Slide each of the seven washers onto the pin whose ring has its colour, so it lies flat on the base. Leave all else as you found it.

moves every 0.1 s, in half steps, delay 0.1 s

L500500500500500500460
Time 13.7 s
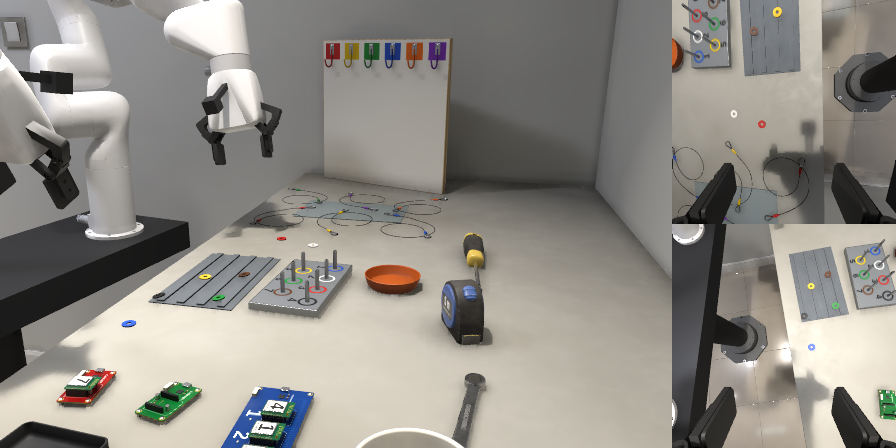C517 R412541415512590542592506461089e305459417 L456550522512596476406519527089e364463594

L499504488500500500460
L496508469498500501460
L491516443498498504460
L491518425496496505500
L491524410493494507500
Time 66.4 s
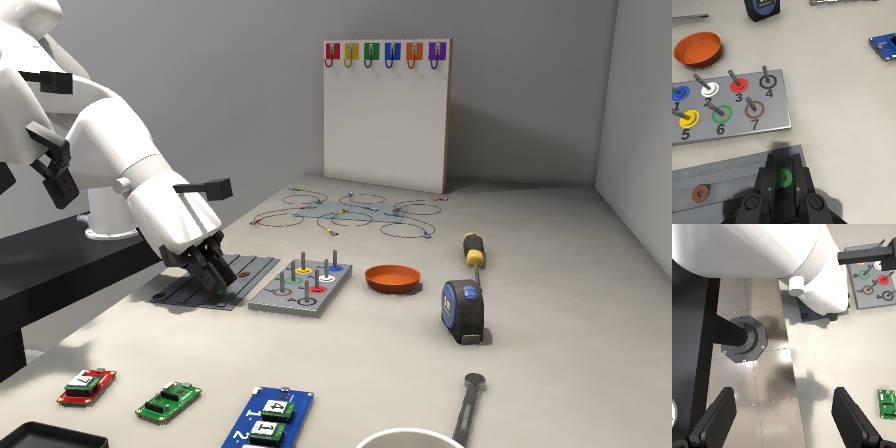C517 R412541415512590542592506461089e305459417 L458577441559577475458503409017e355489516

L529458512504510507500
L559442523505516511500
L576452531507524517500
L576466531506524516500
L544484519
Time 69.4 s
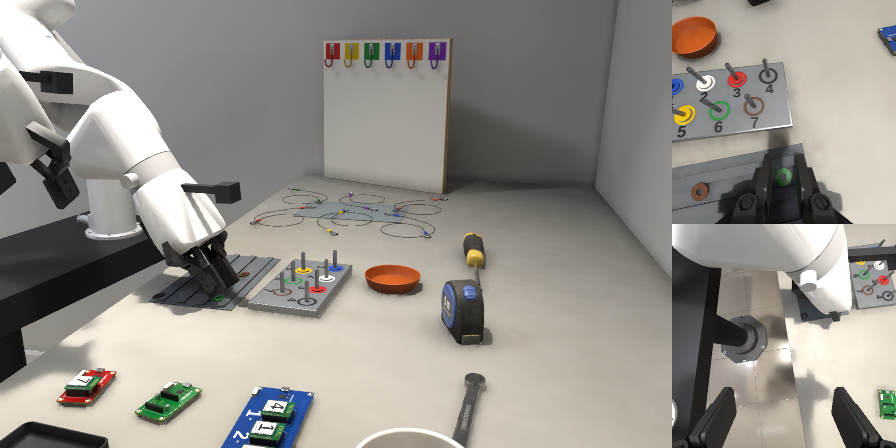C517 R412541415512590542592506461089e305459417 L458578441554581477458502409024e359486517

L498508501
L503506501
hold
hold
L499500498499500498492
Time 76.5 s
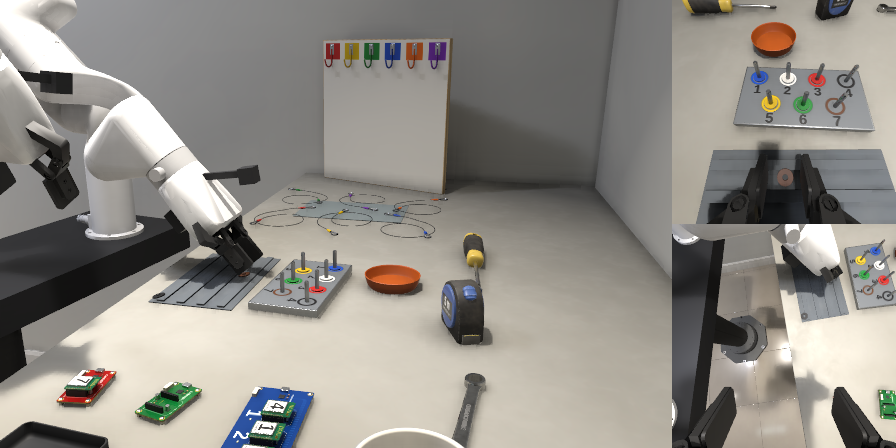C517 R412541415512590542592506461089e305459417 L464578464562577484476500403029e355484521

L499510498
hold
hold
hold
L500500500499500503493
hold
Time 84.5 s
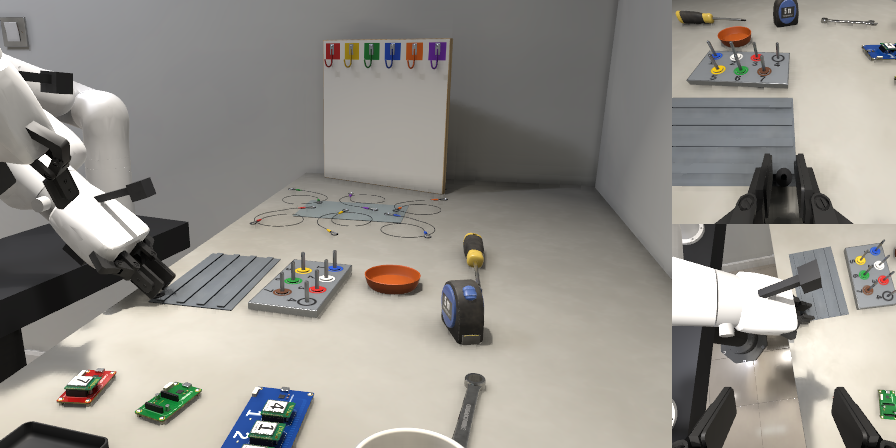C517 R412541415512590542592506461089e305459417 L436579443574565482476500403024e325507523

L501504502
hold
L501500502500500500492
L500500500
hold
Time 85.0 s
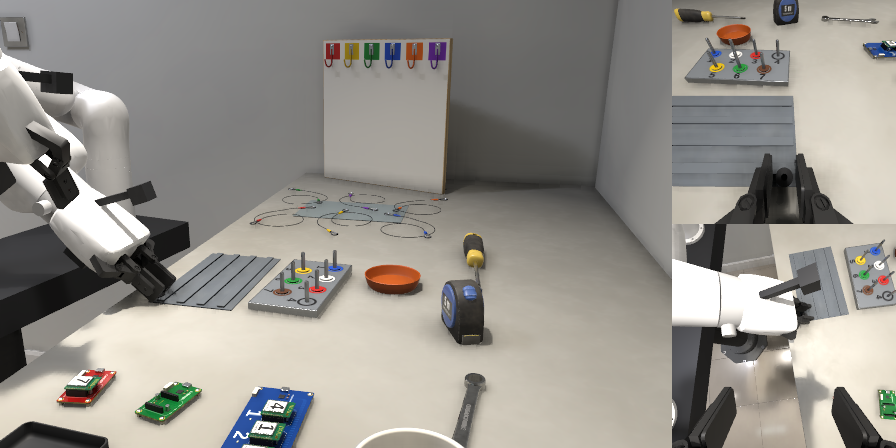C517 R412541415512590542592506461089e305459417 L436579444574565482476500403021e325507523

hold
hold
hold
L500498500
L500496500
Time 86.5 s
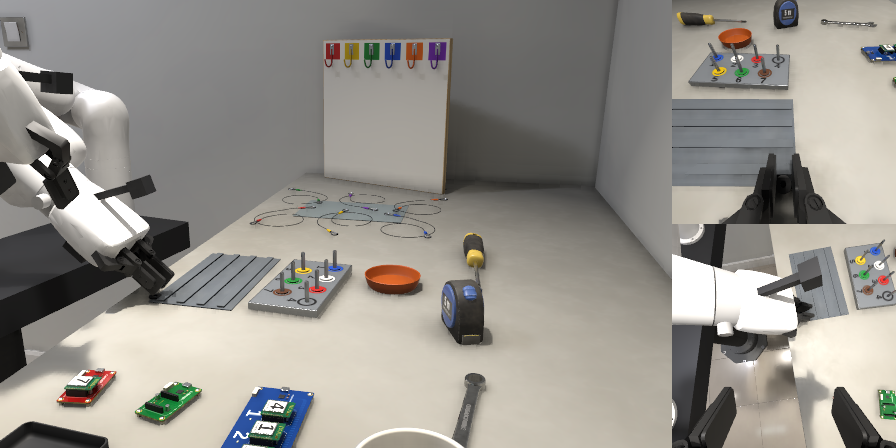C517 R412541415512590542592506461089e305459417 L436577443574565482476500403016e325506524

L498498501506508516500
L503498501508512523500
L503504501510516529500
L505500497509518532500
L503500498509516532500
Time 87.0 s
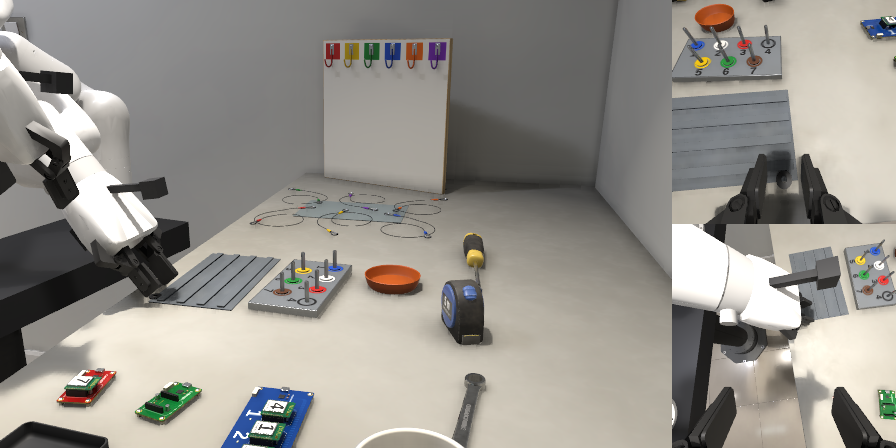C517 R412541415512590542592506461089e305459417 L436577443560578480467501406035e334493524

L501498497508514526500
L497498499506512520500
L498500501504508514500
hold
hold
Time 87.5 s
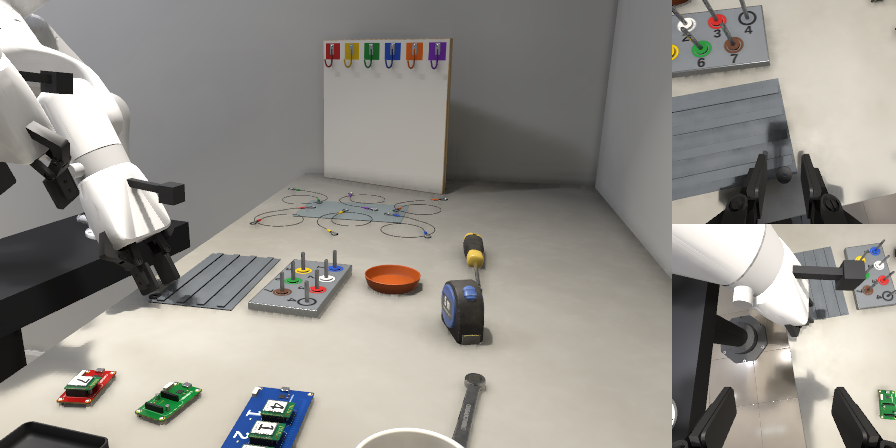C517 R412541415512590541592506461089e305459417 L436577443543588480458500409035e349481526

L497500499
hold
L500500500
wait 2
L500506500500500500489
L500510500
L500512500
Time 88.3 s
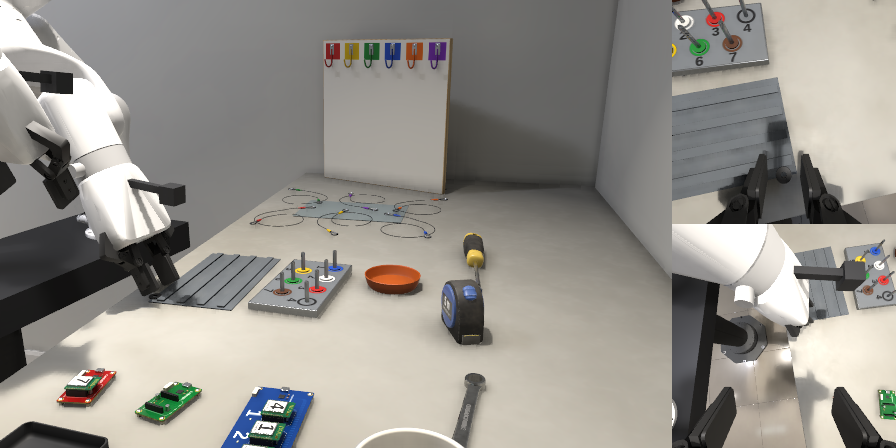C517 R412541415512590542592506461089e305459417 L436578443542588480458500409029e350481526

L500510500
L500506500
hold
hold
L500500500499500498492
L500500500
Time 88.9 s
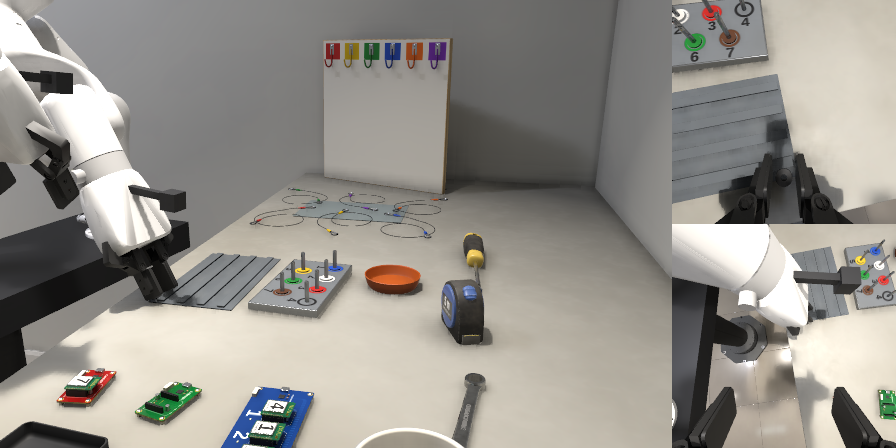C517 R412541415512590542592506461089e305459417 L436580443542588480457500409024e350482525

hold
hold
L500500500
L500498500
L500492500
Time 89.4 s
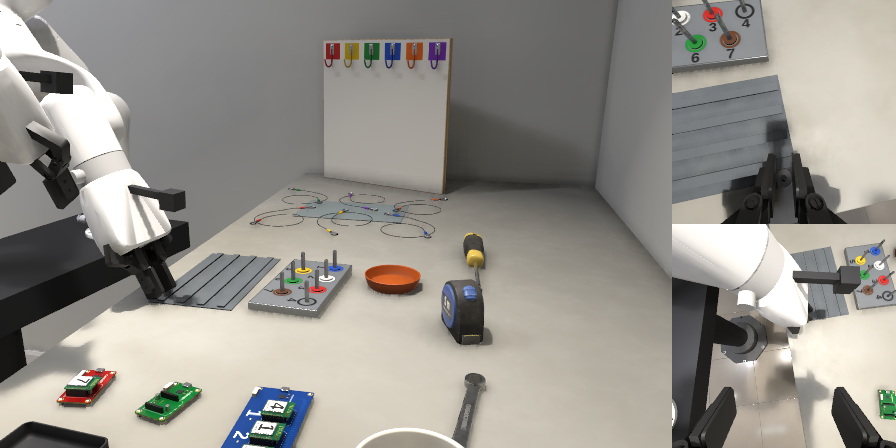C517 R412541415512590542592506461089e305459417 L436580443543588480457500410017e350482525

L500486500
L500488500
L500494500
hold
hold
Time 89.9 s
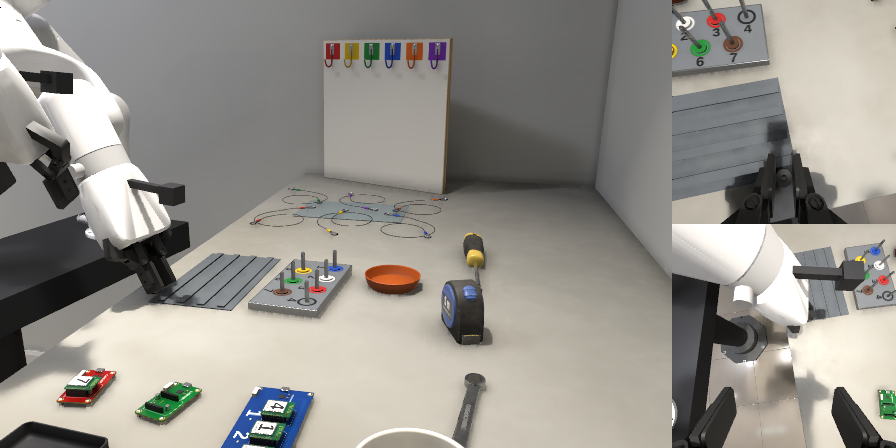C517 R412541415512590542592506461089e305459417 L436578443543588480457500410017e350481526

hold
L517490496
L536478493500504500500
L560464489500508500500e537494490
L572462486501512502500
L586462481500514500500
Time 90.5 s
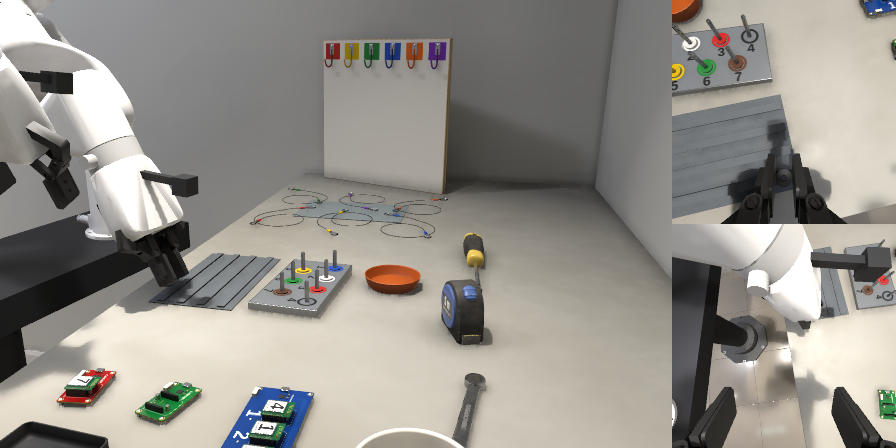C517 R412541415512590542592506461089e305459417 L441574442543588479456500410017e354480525

L594466483500516500500
L596474482500518500500
L598482481498520501500
L599494482498520501500
L599498482498518501500e577526478
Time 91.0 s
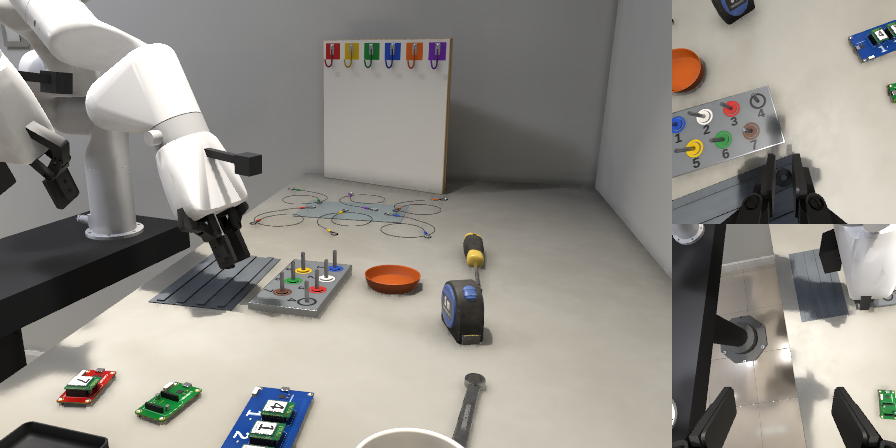C517 R412541415512590541592506461089e305459417 L466566437539588474443501418017e372480521

L593502481498516501500
L584506482500512500500
L564516488499508498500
L537522490
L514518496498502501500
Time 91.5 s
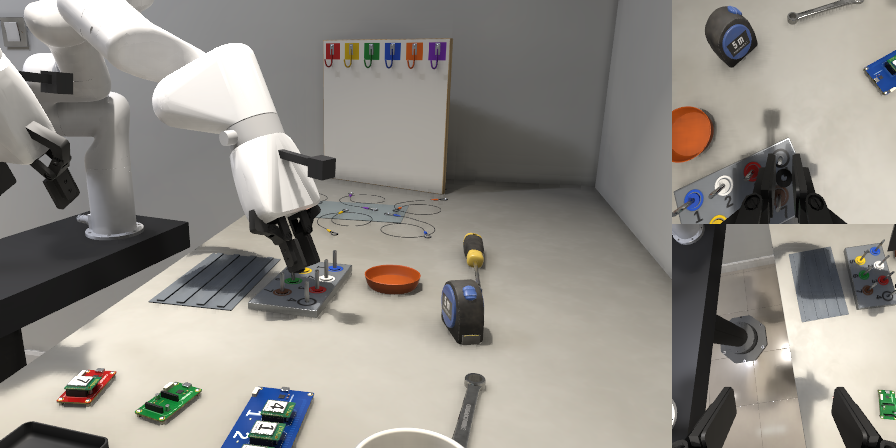C517 R412541415512590541592506461089e305459417 L488567433535588469433501425017e389488515

hold
hold
hold
L500504500
hold
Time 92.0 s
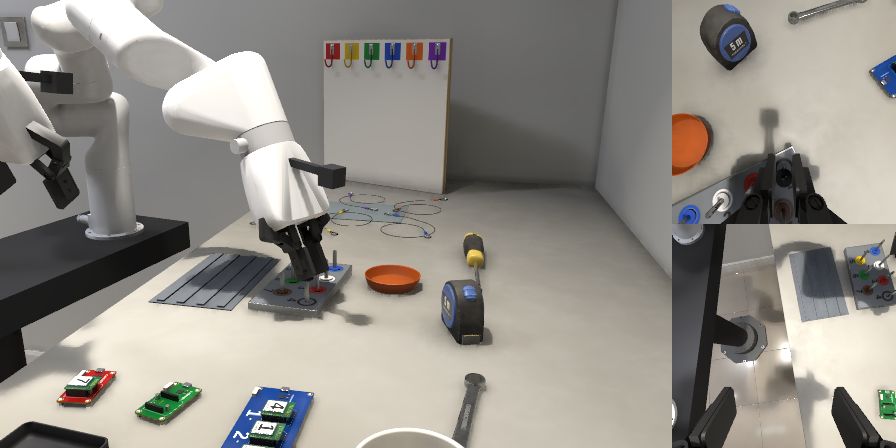C517 R412541415512590542592506461089e305459417 L490569432534588468433500426017e391489515

hold
hold
L500502500
L500504500
L500506500
L500508500
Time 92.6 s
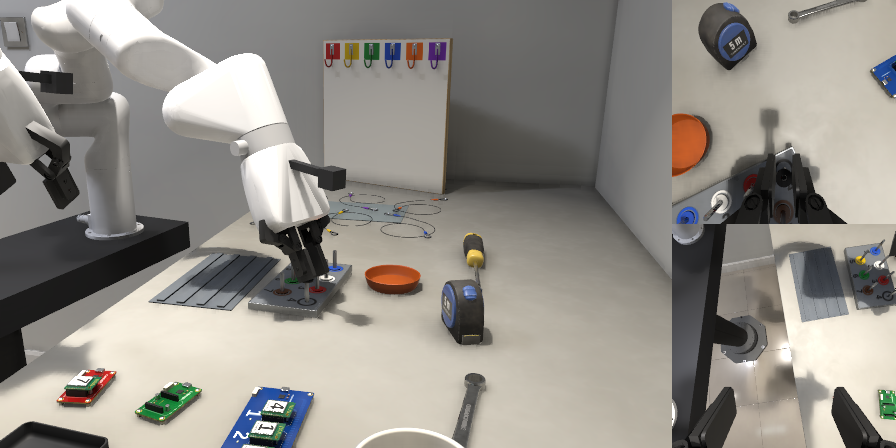C517 R412541415512590542592506461089e305459417 L490570432534588468433500426017e391490515

L500512500
L498518501
L498522501
L500524500
L502522499
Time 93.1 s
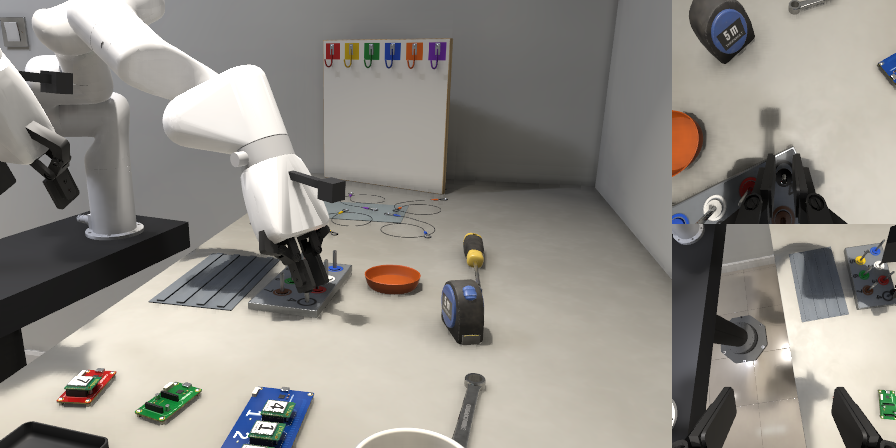C517 R412541415512590542592506461089e305459417 L490574432534588469433500426017e392491514

L500520500
L500512500
L500506500
L500502500499500498517
hold
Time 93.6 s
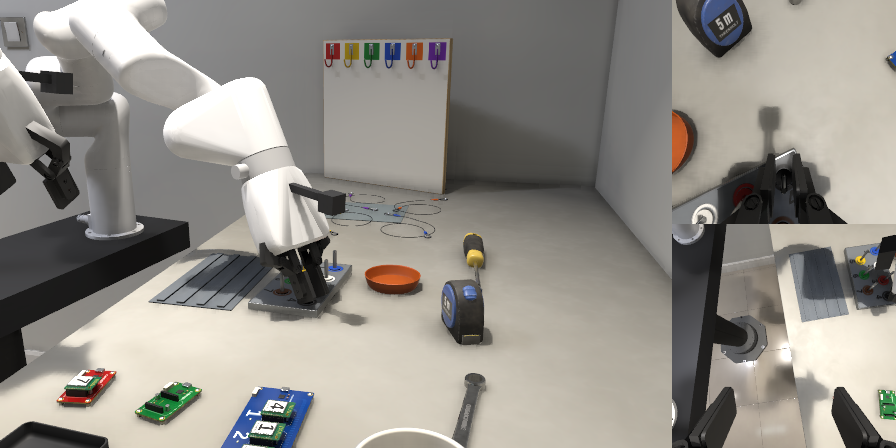C517 R412541415512590542592506461089e305459417 L490577432535588468433500426017e392492513

L500500500
hold
hold
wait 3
L500476500
L498450501501502502500
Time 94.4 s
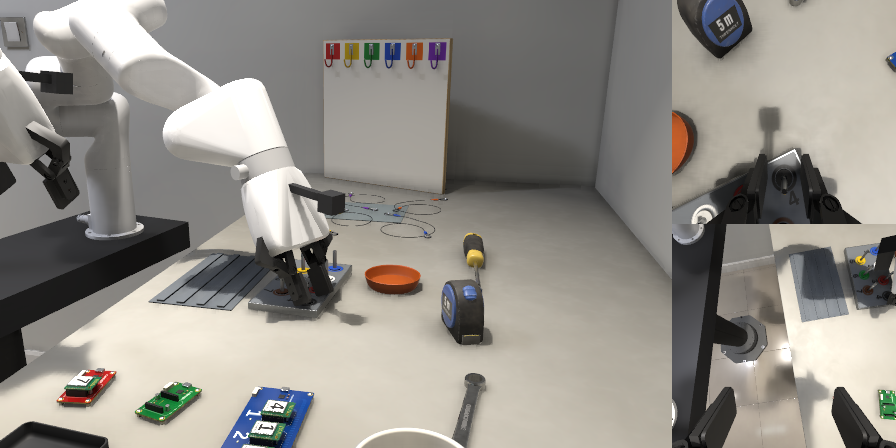C517 R412541415512590542592506461089e305459417 L490577432535588468433500426034e392492513

L492418510502504503500
L481412525506506506500
L461416545510510508500e467440544
L449430560511514509500
L439444571511514509500
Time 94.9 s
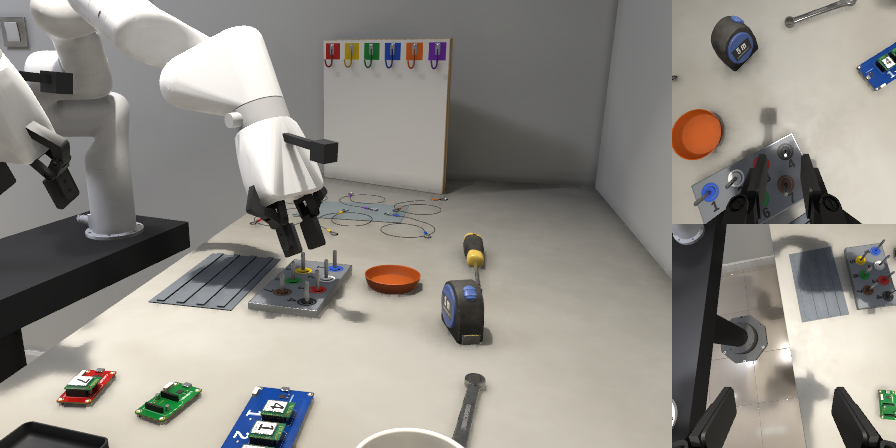C517 R412541415512590542592506461089e305459417 L486559437531590469429500429034e388482520

L443450569509512511500
L450462555508508509500
L466476539506506506500
L481488522
hold
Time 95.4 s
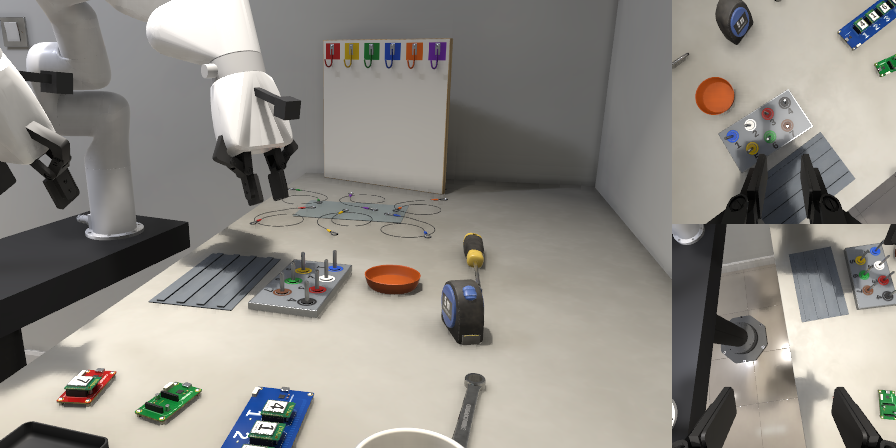C517 R412541415512590542592506461089e305459417 L474548452523594473423500436034e382469536

hold
L499500498501500502500
hold
hold
hold
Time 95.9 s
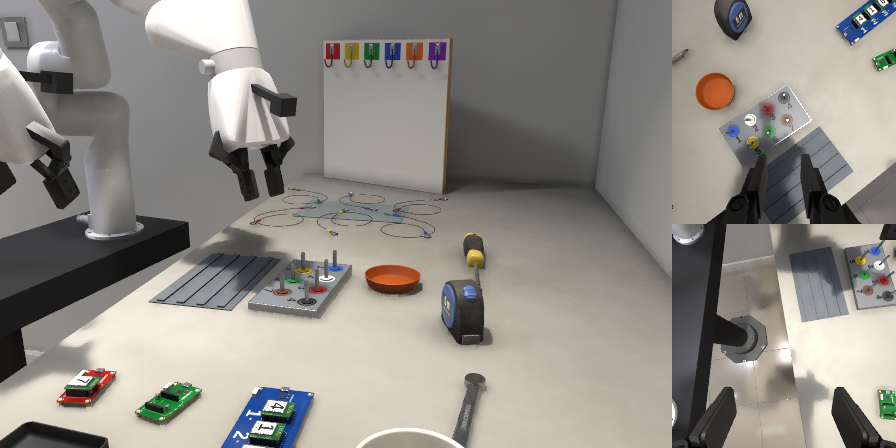C517 R412541415512590542592506461089e305459417 L473547453522594474423500436034e382468537

hold
hold
hold
hold
hold
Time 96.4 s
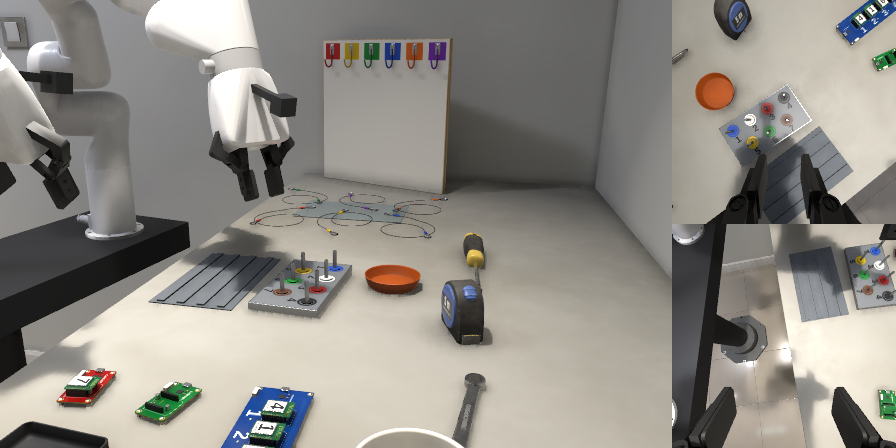C517 R412541415512590542592506461089e305459417 L473547453521594474423500436034e382468537

hold
hold
hold
hold
hold
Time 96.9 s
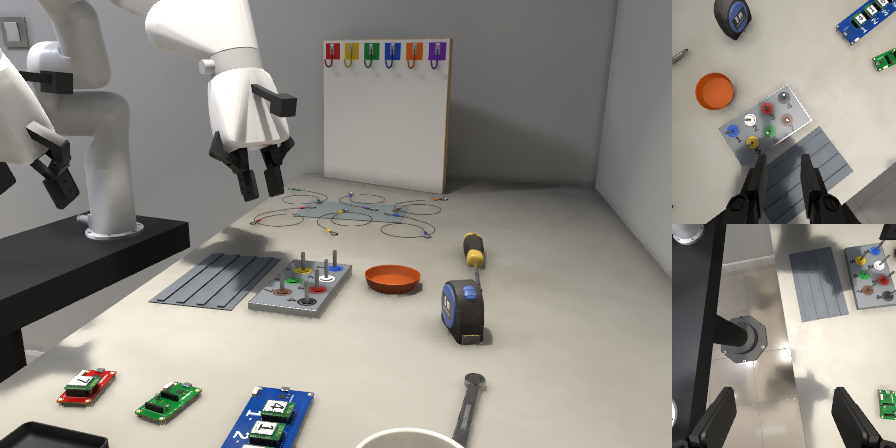C517 R412541415512590542592506461089e305459417 L473547453521594474423500436034e382468537

done
